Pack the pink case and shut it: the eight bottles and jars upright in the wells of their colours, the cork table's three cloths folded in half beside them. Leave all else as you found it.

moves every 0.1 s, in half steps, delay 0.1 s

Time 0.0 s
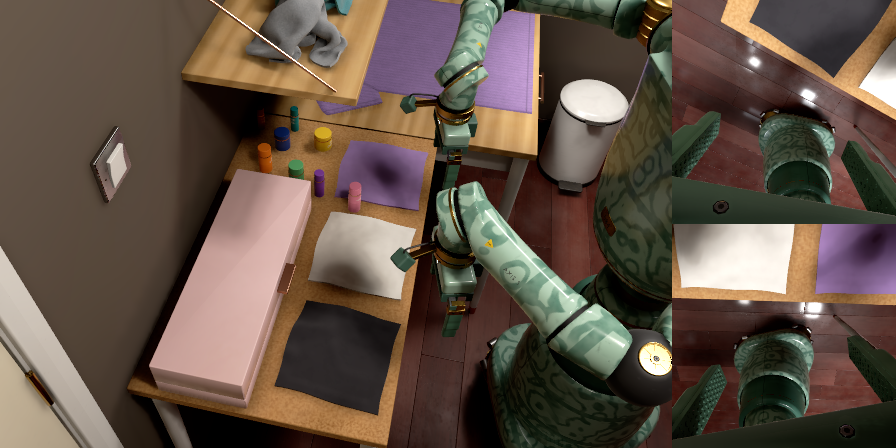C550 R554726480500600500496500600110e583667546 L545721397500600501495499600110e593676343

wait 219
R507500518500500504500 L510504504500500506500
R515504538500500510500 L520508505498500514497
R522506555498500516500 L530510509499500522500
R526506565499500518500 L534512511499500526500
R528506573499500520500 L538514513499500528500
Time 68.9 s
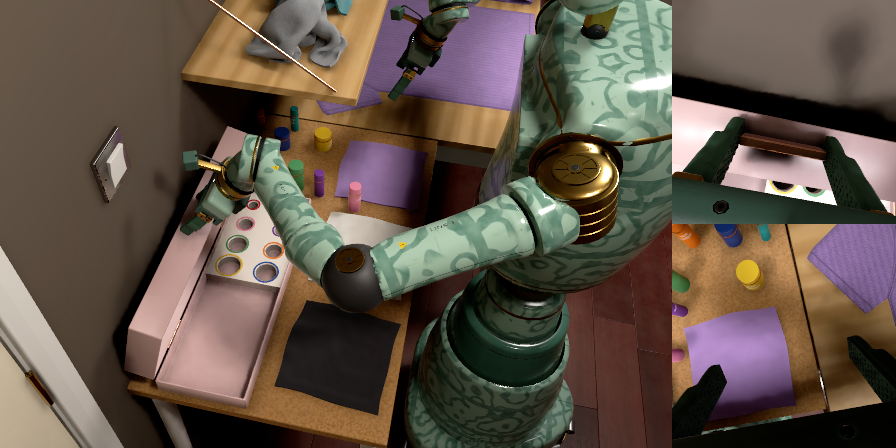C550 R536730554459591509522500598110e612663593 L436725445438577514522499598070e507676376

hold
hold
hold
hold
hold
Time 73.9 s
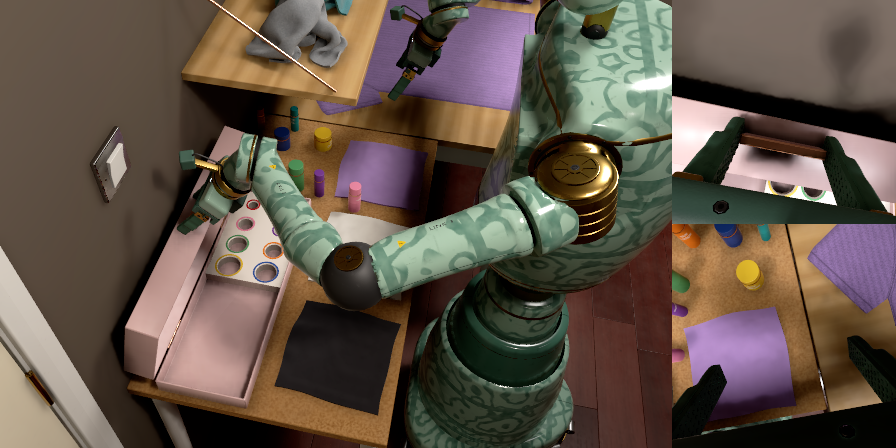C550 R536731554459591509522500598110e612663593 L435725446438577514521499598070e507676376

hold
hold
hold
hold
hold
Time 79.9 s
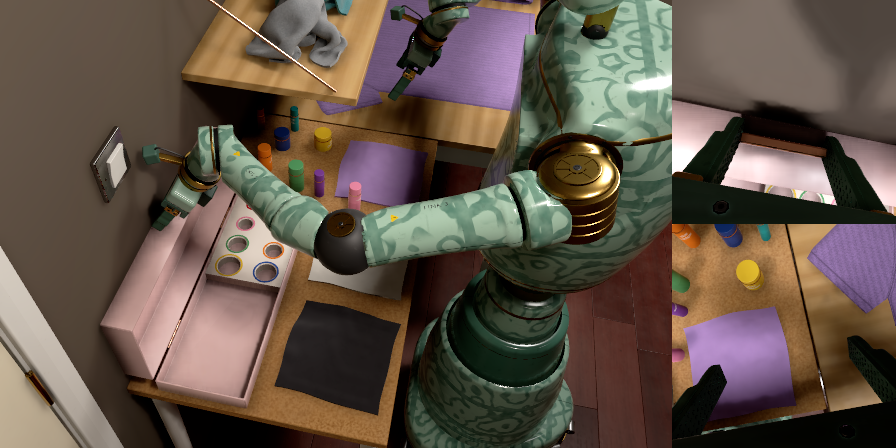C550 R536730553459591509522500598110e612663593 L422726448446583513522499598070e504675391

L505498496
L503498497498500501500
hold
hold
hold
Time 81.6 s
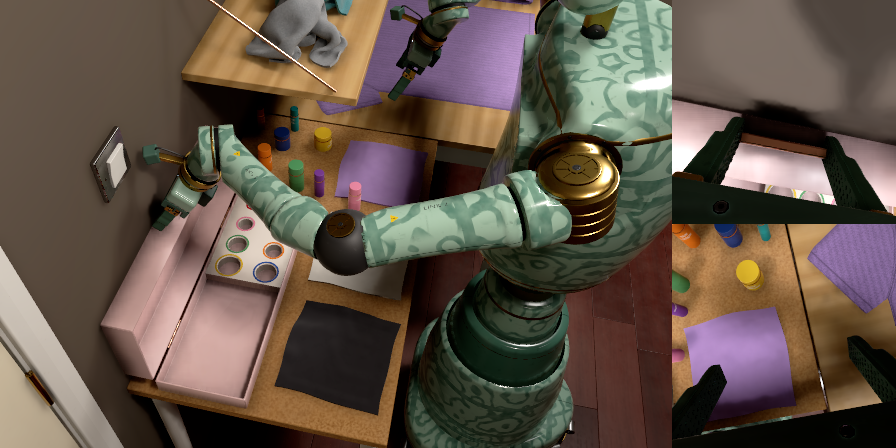C550 R536731554459591509522500598110e612663593 L423726448445583513521499598070e504675390

hold
hold
hold
hold
hold
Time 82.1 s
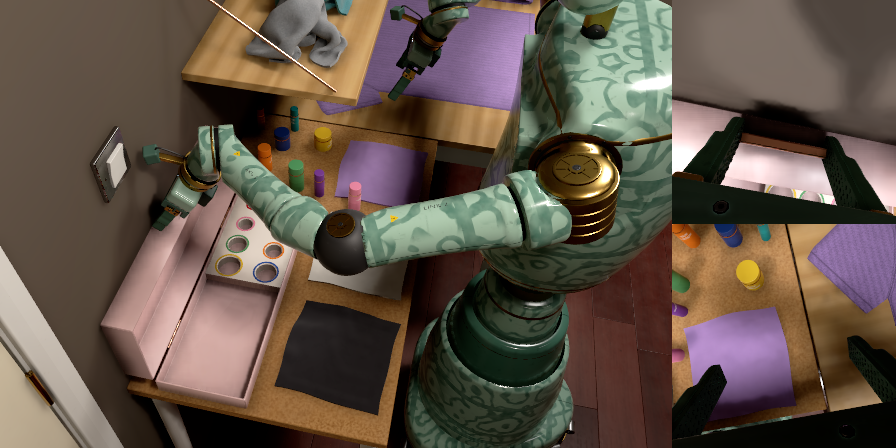C550 R536731554459591509522500598110e612663593 L423726448445583513521499598070e504675390

hold
hold
hold
hold
hold
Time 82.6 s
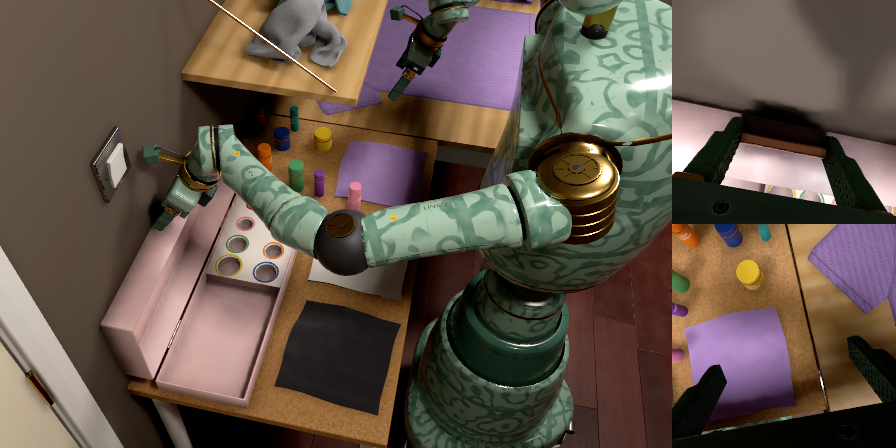C550 R536731554459591509522500598110e612663593 L423726448445583513521499598070e504675390

hold
hold
hold
hold
hold
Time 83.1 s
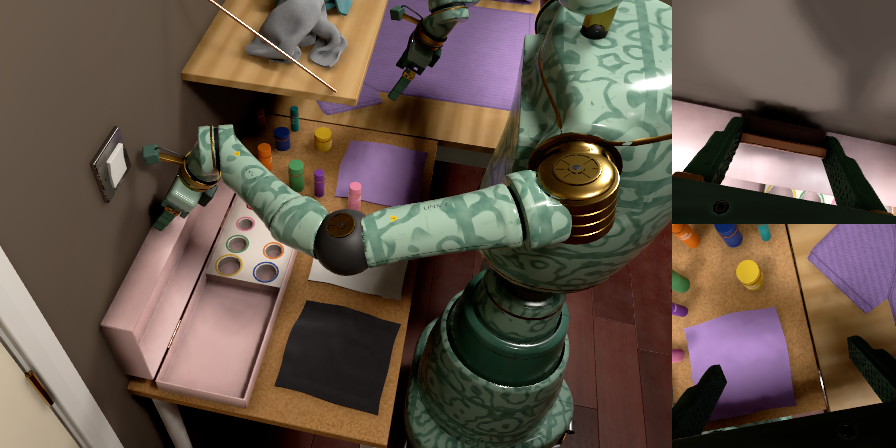C550 R536731554459591509522500598110e612663593 L423726448445583513521499598070e504675390

hold
hold
hold
hold
hold
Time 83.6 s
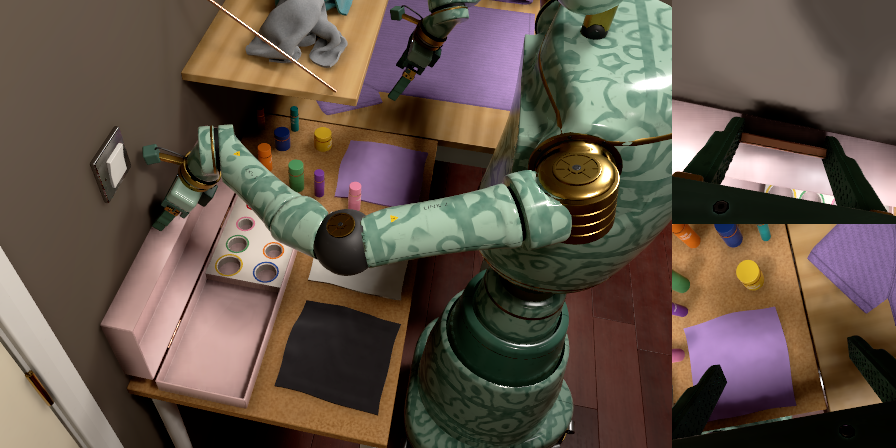C550 R536731554459591509522500598110e612663593 L423726448445583513521499598070e504675390

hold
hold
hold
hold
hold
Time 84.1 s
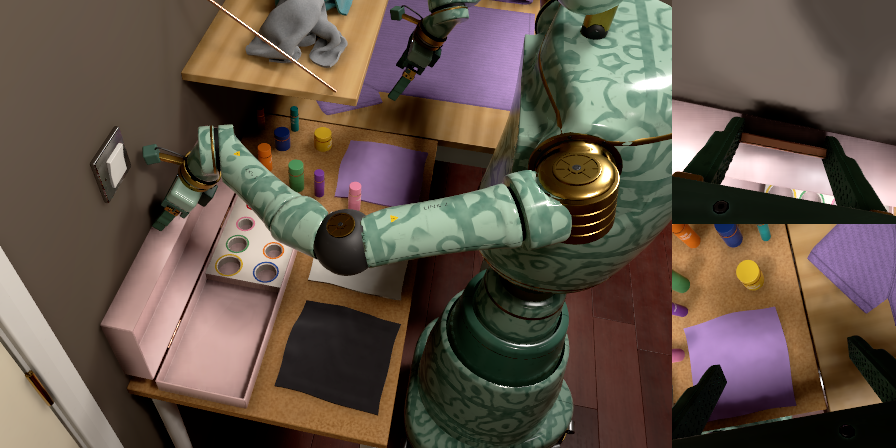C550 R536731554459591509522500598110e612663593 L423726448445583513521499598070e504675390

hold
hold
hold
hold
hold
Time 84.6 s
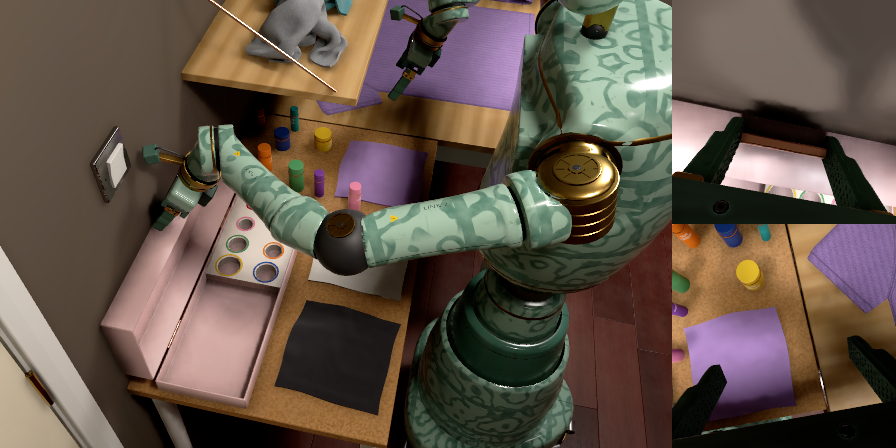C550 R536731554459591509522500598110e612663593 L423726448445583513521499598070e504675390

hold
hold
hold
hold
hold
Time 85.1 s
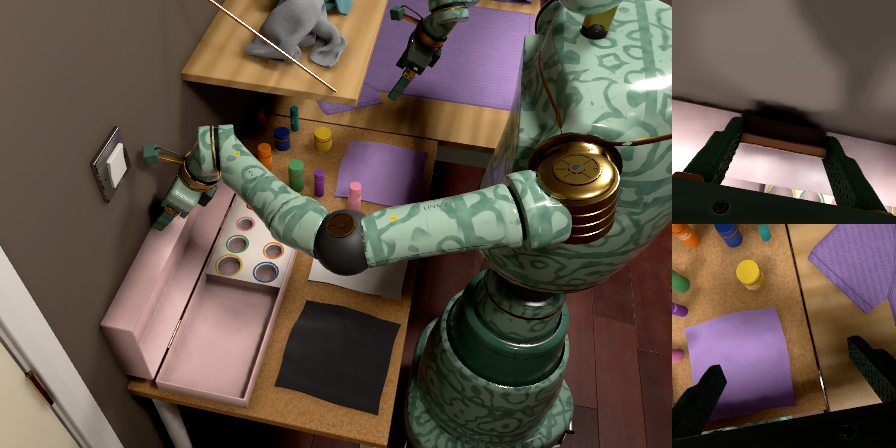C550 R536731554459591509522500598110e612663593 L423726448445583513521499598070e504675390

hold
hold
hold
hold
hold
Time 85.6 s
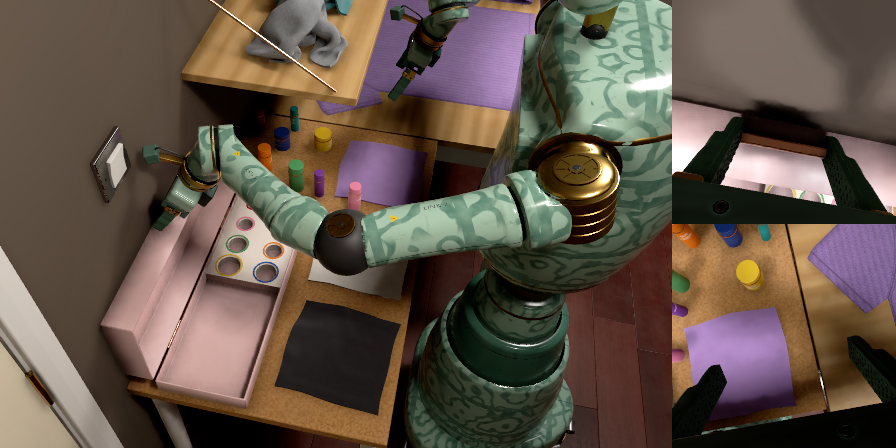C550 R536731554459591509522500598110e612663593 L423726448445583513521499598070e504675390

hold
hold
hold
hold
hold
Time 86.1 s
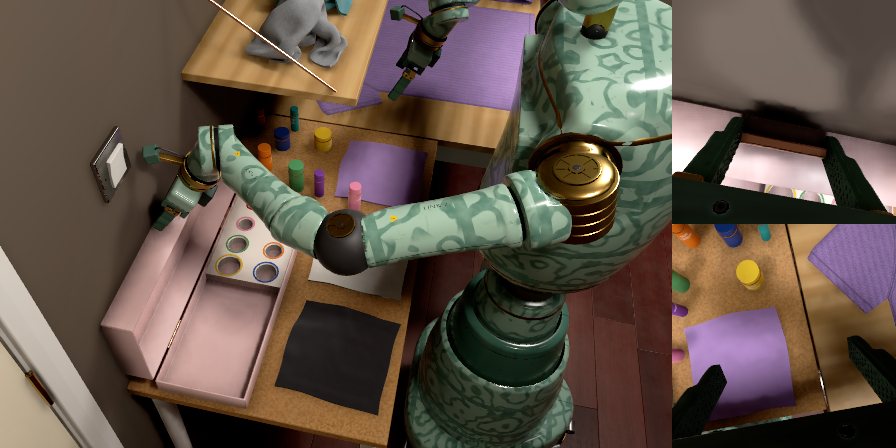C550 R536731554459591509522500598110e612663593 L423726448445583513521499598070e504675390

hold
hold
hold
hold
hold
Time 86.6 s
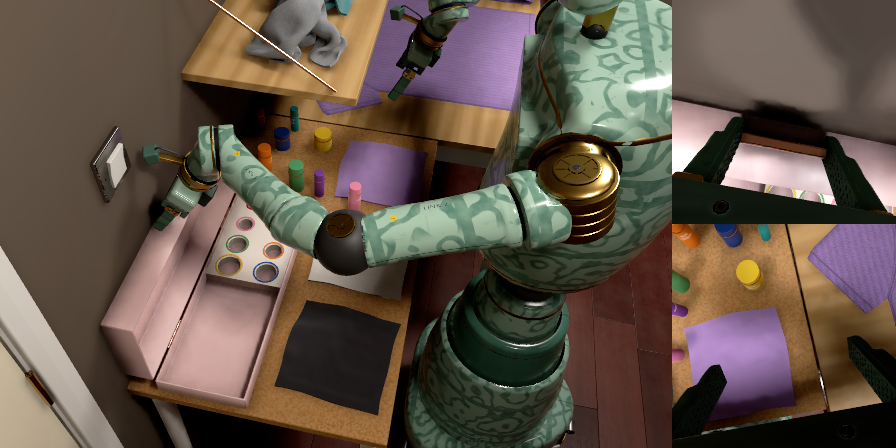C550 R536731554459591509522500598110e612663593 L423726448445583513521499598070e504675390

hold
hold
hold
hold
hold
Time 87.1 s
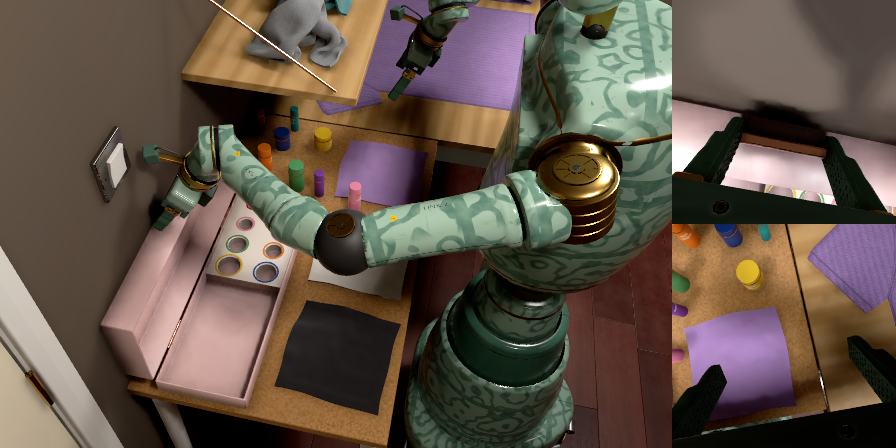C550 R536731554459591509522500598110e612663593 L423726448445583513521499598070e504675390

hold
hold
hold
hold
hold
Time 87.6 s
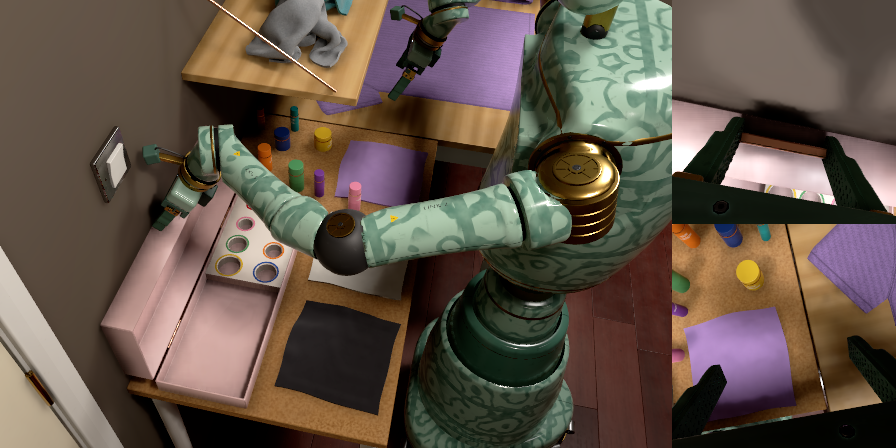C550 R536731554459591509522500598110e612663593 L423726448445583513521499598070e504675390

hold
hold
hold
hold
hold
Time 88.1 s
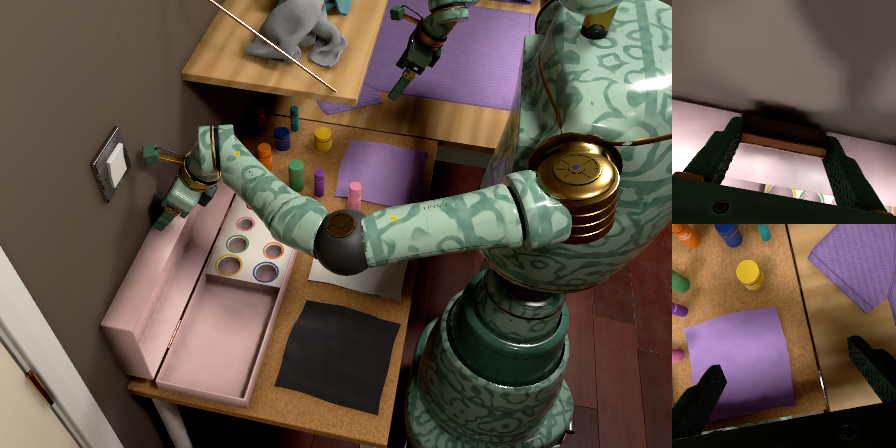C550 R536731554459591509522500598110e612663593 L423726448445583513521499598070e504675390

hold
hold
hold
hold
hold
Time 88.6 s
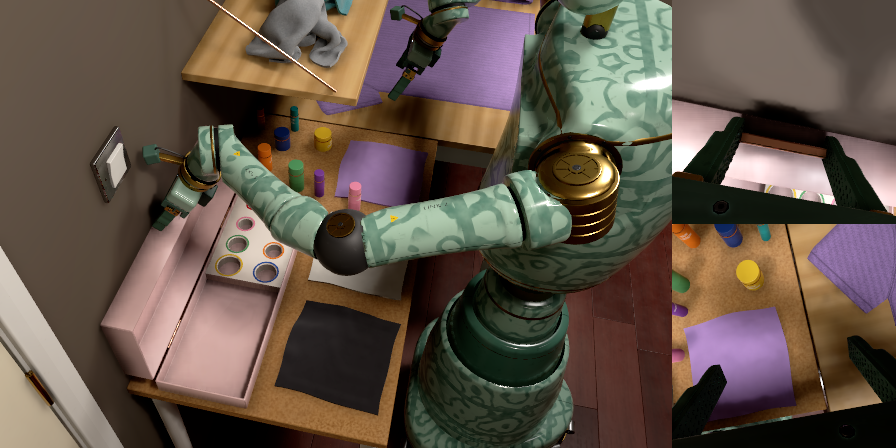C550 R536731554459591509522500598110e612663593 L423726448445583513521499598070e504675390

hold
hold
hold
hold
hold
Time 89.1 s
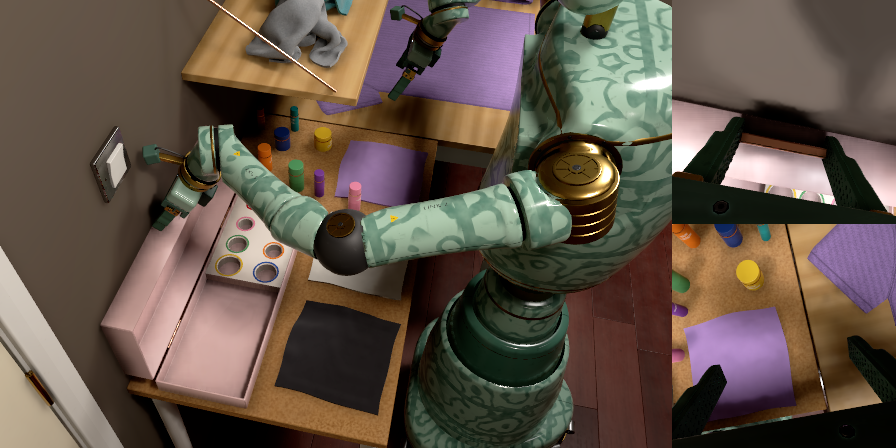C550 R536731554459591509522500598110e612663593 L423726448445583513521499598070e504675390

hold
hold
hold
hold
hold
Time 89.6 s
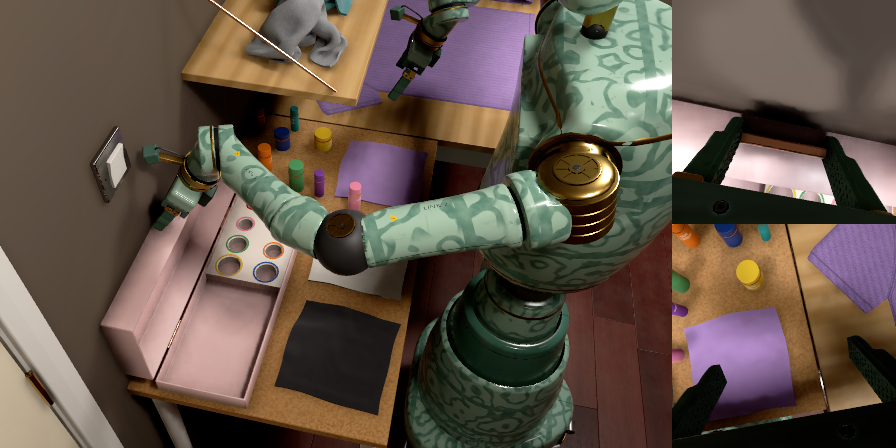C550 R536731554459591509522500598110e612663593 L423726448445583513521499598070e504675390

hold
hold
hold
hold
hold
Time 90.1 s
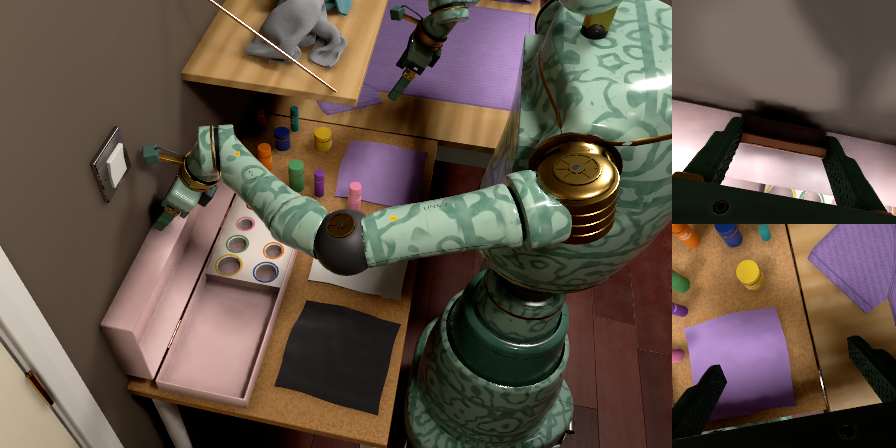C550 R536731554459591509522500598110e612663593 L423726448445583513521499598070e504675390

hold
hold
hold
hold
hold
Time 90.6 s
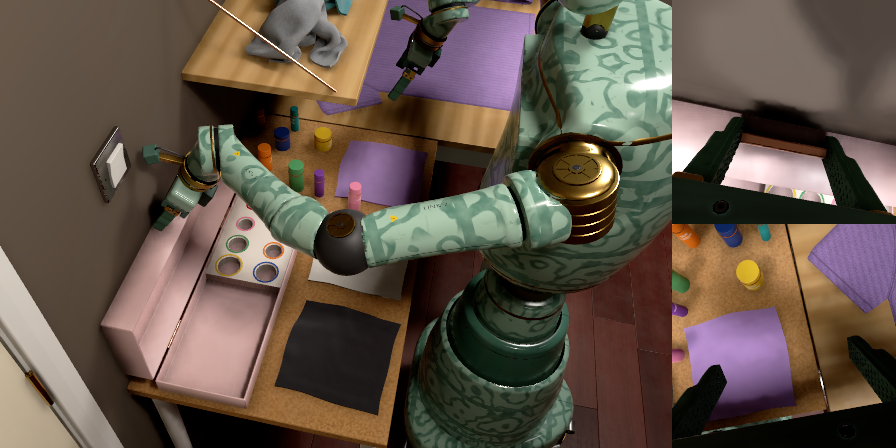C550 R536731554459591509522500598110e612663593 L423726448445583513521499598070e504675390

hold
hold
hold
hold
hold
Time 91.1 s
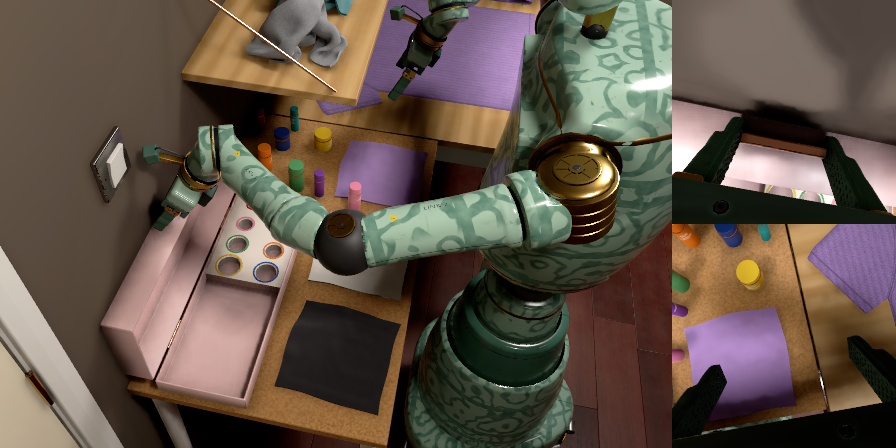C550 R536731554459591509522500598110e612663593 L423726448445583513521499598070e504675390

hold
hold
hold
hold
hold
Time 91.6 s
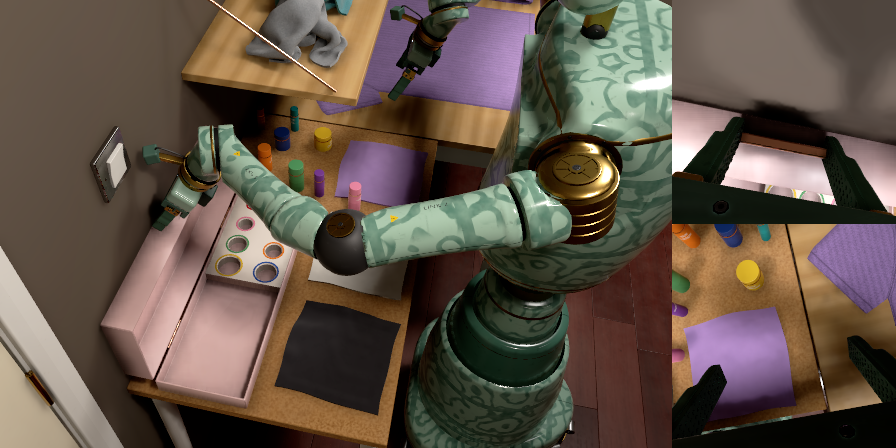C550 R536731554459591509522500598110e612663593 L423726448445583513521499598070e504675390

hold
hold
hold
hold
hold
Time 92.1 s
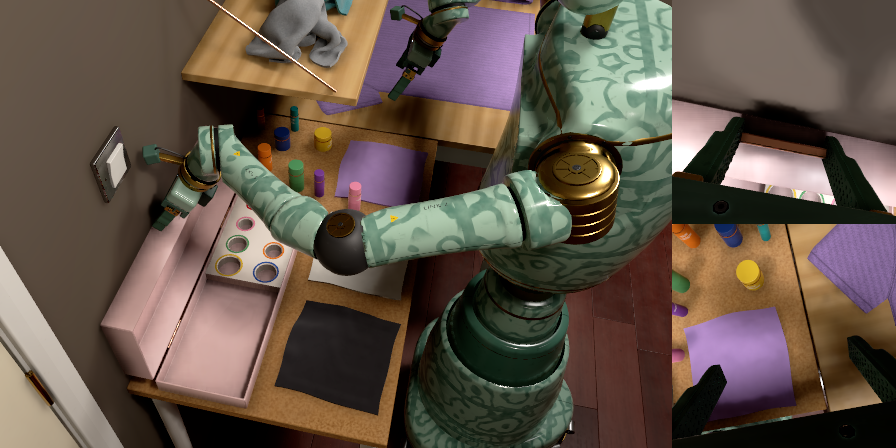C550 R536731554459591509522500598110e612663593 L423726448445583513521499598070e504675390

hold
hold
hold
hold
hold
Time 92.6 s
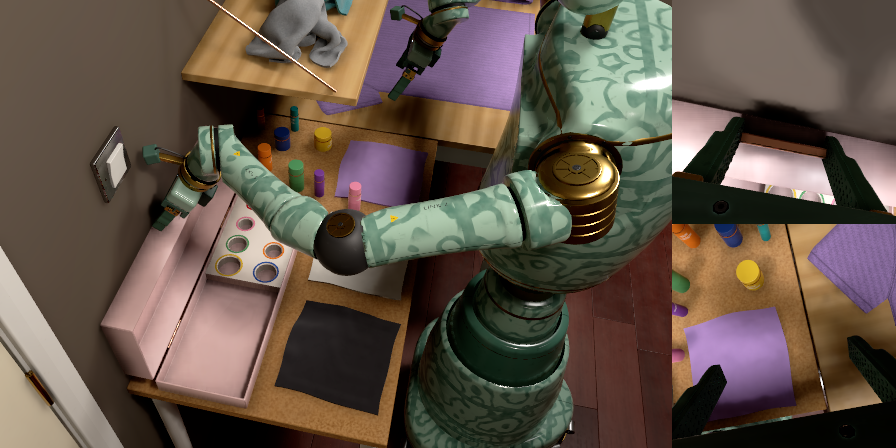C550 R536731554459591509522500598110e612663593 L423726448445583513521499598070e504675390

hold
hold
hold
hold
hold
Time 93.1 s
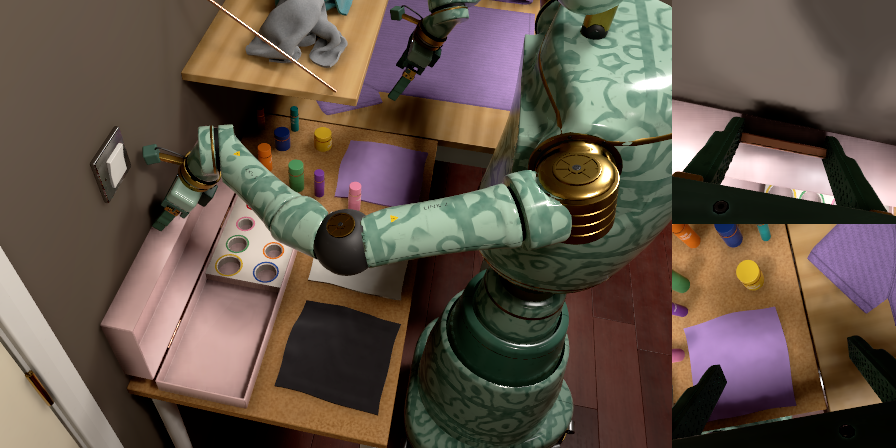C550 R536731554459591509522500598110e612663593 L423726448445583513521499598070e504675390

hold
hold
hold
hold
hold
